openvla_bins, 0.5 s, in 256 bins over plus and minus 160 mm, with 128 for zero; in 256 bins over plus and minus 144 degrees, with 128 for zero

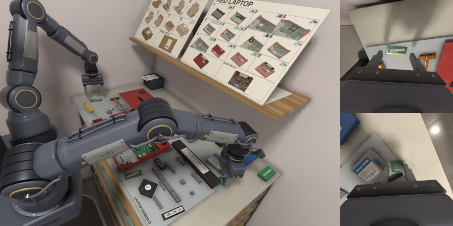R 219 253 732, -9 82 57, 7 58 -82, 41. L -452 -115 1120, -10 83 55, 91 -15 38, 77. Base. Camera 620, 10 -83 -55

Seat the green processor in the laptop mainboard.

128 128 128 128 128 128 79 128 128 128 128 128 128 178 128 128 128
